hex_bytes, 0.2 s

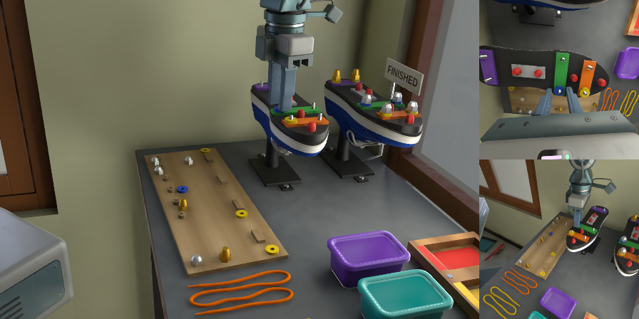R 79 276 795, 1 100 1, 43 0 -90, 28. Base. Camera 1229, 1 44 90, 100 -3 0

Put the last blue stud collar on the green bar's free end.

7B37DB77B800800800BF1800800800
